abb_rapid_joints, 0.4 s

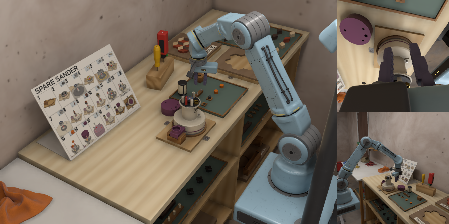R joints 6 30 -19 97 -6 64 20, 544 -171 974, 0 0 -100, -92 -40 0, 25. Torso joints 476. Base. Camera -183 1172 1948, 44 -67 -60, -84 -54 -1
MoveAbsJ [6.0,29.8,-18.9,97.2,-6.2,64.2,19.9], vmax, fine, tool0;
g_MoveTo 25.0;
Set_torso [476.0];
Set_base [0.0,0.0,0.0];

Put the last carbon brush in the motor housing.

MoveAbsJ [13.1,38.1,-21.3,93.3,0.4,60.7,24.1], vmax, fine, tool0;
